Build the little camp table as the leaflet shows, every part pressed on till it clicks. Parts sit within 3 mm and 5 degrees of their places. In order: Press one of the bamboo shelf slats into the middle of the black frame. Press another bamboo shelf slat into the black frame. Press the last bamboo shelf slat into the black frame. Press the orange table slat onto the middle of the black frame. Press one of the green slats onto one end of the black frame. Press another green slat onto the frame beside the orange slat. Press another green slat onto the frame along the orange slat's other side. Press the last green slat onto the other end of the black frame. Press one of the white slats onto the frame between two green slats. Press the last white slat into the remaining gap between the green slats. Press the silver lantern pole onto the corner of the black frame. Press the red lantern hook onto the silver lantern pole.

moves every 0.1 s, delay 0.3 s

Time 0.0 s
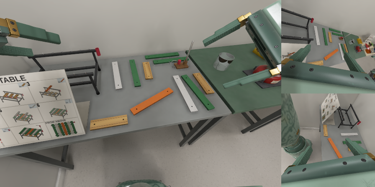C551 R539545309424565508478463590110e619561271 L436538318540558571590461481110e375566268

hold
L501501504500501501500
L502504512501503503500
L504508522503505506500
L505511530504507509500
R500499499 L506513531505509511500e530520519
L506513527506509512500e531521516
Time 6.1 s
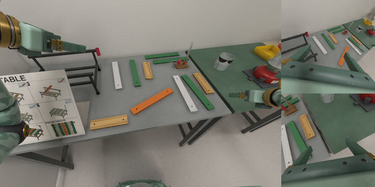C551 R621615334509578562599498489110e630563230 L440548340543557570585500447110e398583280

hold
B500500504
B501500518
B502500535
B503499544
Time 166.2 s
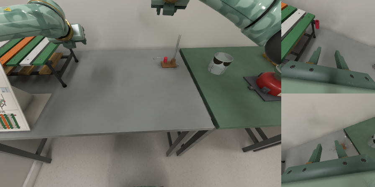C551 R520540385509562578599500488043e574529305 L427565375485567573598500520046e384524283

B512480480
B514477477
L501499499 B516474474
B517472472
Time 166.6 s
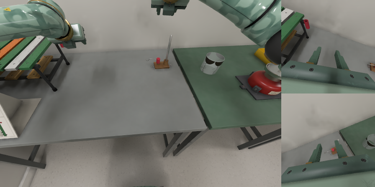C551 R520540385509562578599500488043e572529305 L427565375485567573598500520046e383524281

B517470470
B517470470
B517471471
B516472472
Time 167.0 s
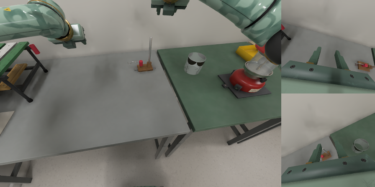C551 R520540385509562578599500488043e571529305 L427565374485567572598500520046e382524280

B515474474
B514478477
B512481481
B509485485
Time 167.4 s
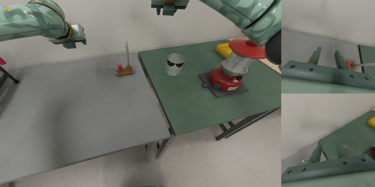C551 R520540385509562578599500489043e573529305 L427565374485567572598500520046e384524283

B506489489
B503494494
hold
hold
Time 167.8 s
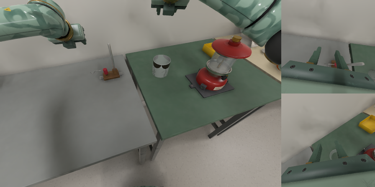C551 R520540385509562578599500489043e572529305 L427565374485567572598500520046e383524282

L508498497501499500500
L520496494
L531493491501498501500
L539491488502497500500
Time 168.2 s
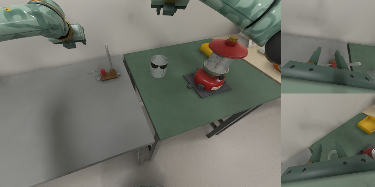C551 R520540385509562578599500489043e574529305 L428565374485567573598500521046e385524283

L544491487502497500500
L545492489501496500500
L540498493501496500500
L533504497501496500500
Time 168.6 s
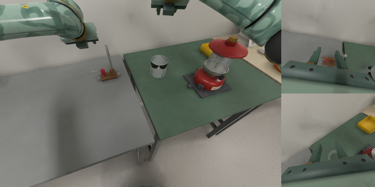C551 R520540385509562578599500488043e574529305 L445562369482565574597500524046e394520289

L521508501500496500500e524498510
L510509504e515500506
L502507504500499500500
L499504502
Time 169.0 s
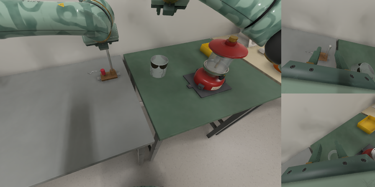C551 R520540385509562578599500488043e574529305 L459563368478564573595499530046e405518294

hold
L500500500
hold
hold
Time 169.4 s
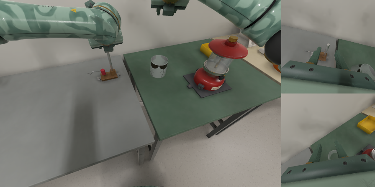C551 R520540385509562578599500488043e574529305 L460566369476564573595500532046e409519296

hold
hold
L501498499
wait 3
L498507504
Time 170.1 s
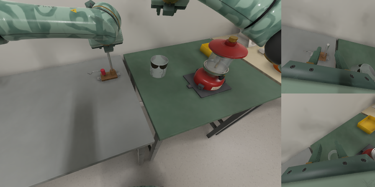C551 R520540385509562578599500488043e574529305 L460566370476564573595500531046e409519296

L496515509
L494519512500500501500
L494519513
L495518512
L496516510
